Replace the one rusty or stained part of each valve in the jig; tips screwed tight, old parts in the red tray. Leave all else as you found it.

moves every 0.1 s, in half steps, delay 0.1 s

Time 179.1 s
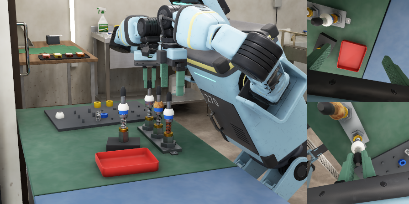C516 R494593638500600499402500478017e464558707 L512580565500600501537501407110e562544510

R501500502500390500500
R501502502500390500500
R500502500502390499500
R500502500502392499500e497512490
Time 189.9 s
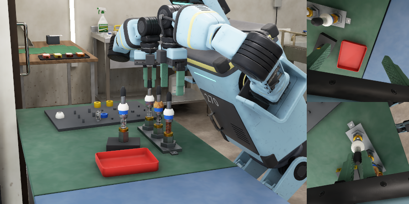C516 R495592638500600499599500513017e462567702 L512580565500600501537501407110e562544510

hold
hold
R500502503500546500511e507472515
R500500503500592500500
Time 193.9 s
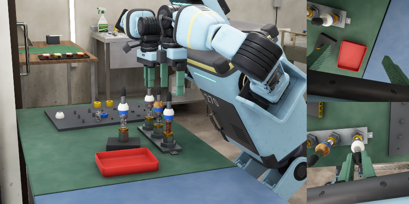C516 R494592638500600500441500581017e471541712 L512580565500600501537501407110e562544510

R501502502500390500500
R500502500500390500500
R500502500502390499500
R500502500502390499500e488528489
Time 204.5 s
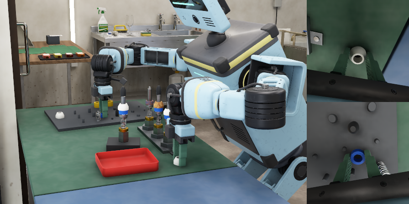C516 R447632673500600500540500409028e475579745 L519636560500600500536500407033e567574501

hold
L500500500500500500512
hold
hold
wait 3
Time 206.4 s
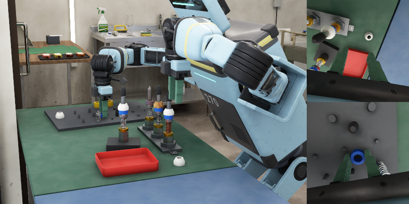C516 R447631673500600500540500409028e475580745 L514587574500600500536500407040e557550510

L469468596e429450571
L467488603e428462577
L464500605e428472583
L464502605e433478586
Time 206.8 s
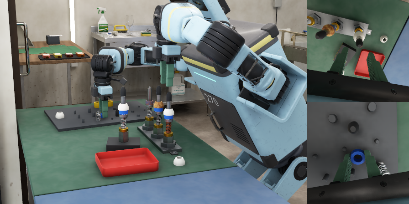C516 R447632673500600500540500409028e475579745 L507581595500600500536499407040e541539525

L465502607e440482591
L465502607e446486593
L465502604502500499500e452490597
L467506603e457496598
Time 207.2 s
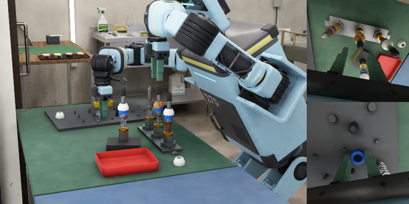C516 R447631673500600500540500409028e475579745 L499581619500600499536499407040e528535546

L470510590e467502584
L477512567e477504564
L485510540
L494506515
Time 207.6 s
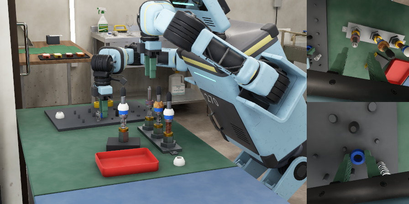C516 R447631673500600500540500409028e475579745 L493583636501600499536499407040e520535564

L500502503
hold
hold
L500524500
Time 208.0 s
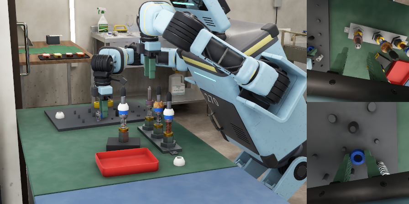C516 R447632673500600500540500409028e475579745 L493584637500600500536500407040e520535566

L500550500
L500568500
L499574498
L500570500e489524496
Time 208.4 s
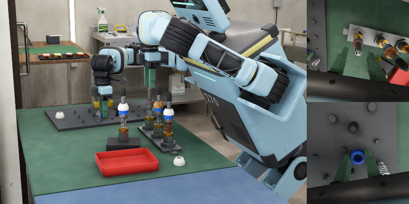C516 R447632673500600500540500409028e475579745 L493595637500600500536500407040e517539565

L500560500
L500544500
L500530500
L500516500
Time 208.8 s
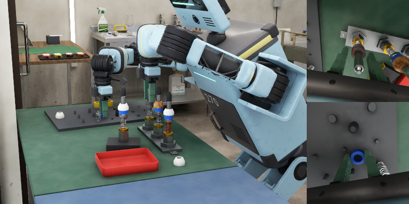C516 R447631673500600500540500409028e475579745 L493607637500600500536500407040e515544565

hold
hold
L500500500500500500460
hold
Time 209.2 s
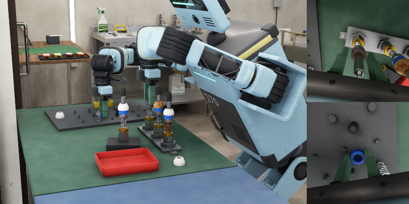C516 R447631673500600500540500409028e475579745 L493608637500600500536500407040e514545565

hold
hold
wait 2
L500470500
R500496500 L500440500
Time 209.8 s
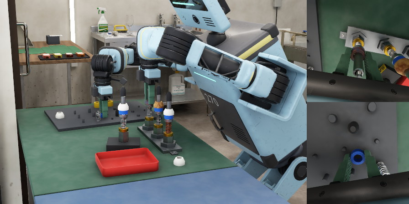C516 R447632673500600500540500409028e475579745 L493608637500600500536500407028e514545565

R502474499 L500412500
R505450496 L498400494e522456503
R519430485 L493410465e528460478
R536420471 L489432432
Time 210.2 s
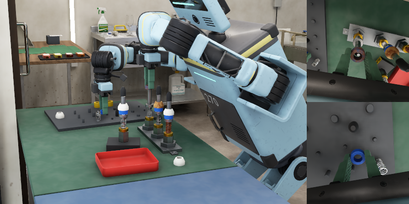C516 R447626673500600500540500409028e475578745 L492591636500600500536500407028e518538565

R552424456500502500500 L484458406
R561434449 L480478394
R567440447500502500500e481462456 L479486389e512510454
R570442447e481458454 L480486391e536508426
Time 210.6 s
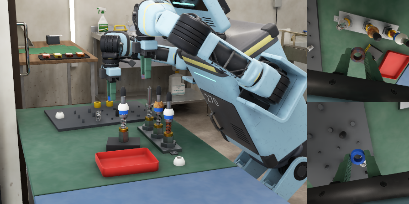C516 R458610665499600500540500408028e471571740 L489580618500600500536500407028e524536551

R570440447499502498500e481458446 L481488390e538510426
R569440445499504498500e484456441 L480494388500500503500e538514432
R569444445e486456437 L479508389e534526437
R569442445e489450432 L480516394e532528444
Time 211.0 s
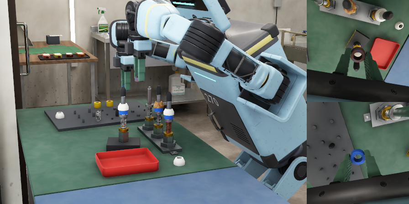C516 R473597653499600500538500407028e468562728 L485578594500600500536500407028e532539535

R569444445500502500500e495450430 L481540402e529536446
R566448448e499452432 L483564414e524546450
R553460458499502498500e502460445 L484582426e522550457
R538474470 L488590436e520548461
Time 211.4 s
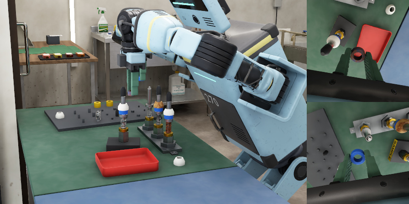C516 R488585642499600500537501407028e466551713 L482587572500600500536500407028e538547523

R520488487 L489596450500500500500e515552468
L491596463e513546474
R500500500 L494582477
L498558488
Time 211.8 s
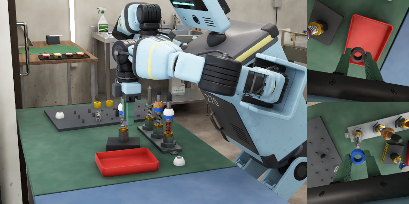C516 R494582638500600500536500407028e467547708 L479608560500600500536500407028e541558516

L499530496
hold
L500500500
hold
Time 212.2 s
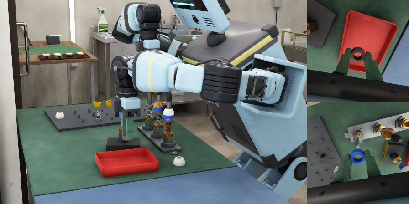C516 R494582638500600500536500407028e467547708 L479616559500600500536500407028e541562515

R500504500 L500504500
R503518500 L502520499
R504532502 L502540499
R504538502 L500556497
R504538502 L500562497
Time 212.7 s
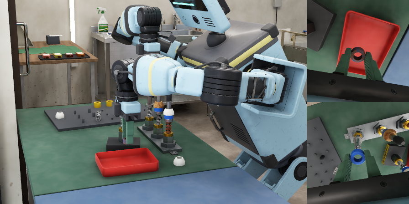C516 R494585638500600500536500407028e466549708 L479620558500600500536500407028e542564514

R503532500 L500554500501500502500
R500526500 L500542500e500516497
R500520500e500502503 L500530500e497506500
R500514500 L500518500
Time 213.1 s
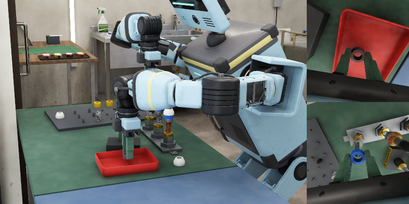C516 R495592638500600500536500407028e465553708 L480632558500600500536500407028e541570514

R500508500 L500508500
hold
hold
hold
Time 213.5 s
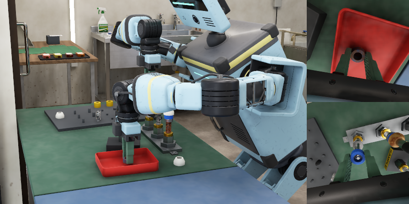C516 R495595638500600499536500407028e465553709 L480634558500600500536500407028e541570514

R500520500 L500500500500500500512
R500544500 L500496500
R500554500 L500478500
R500552500 L503458500
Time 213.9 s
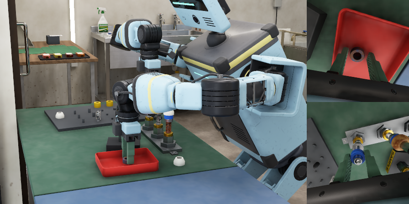C516 R495601638500600500536500407028e464556709 L480634558500600500536500407040e541570514

R501540502 L518446501
R501526502 L540448502500500500505
R500510500 L564470500
L584496503e555492469
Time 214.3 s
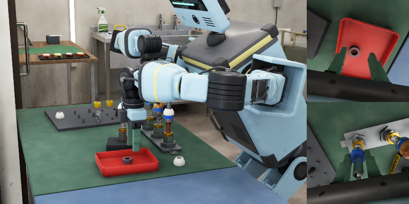C516 R495608638500600499536499407028e463561709 L485623559499600500536501407045e545566512

R500502500 L594508502499500498500
L594510502
L592510504
L587508503
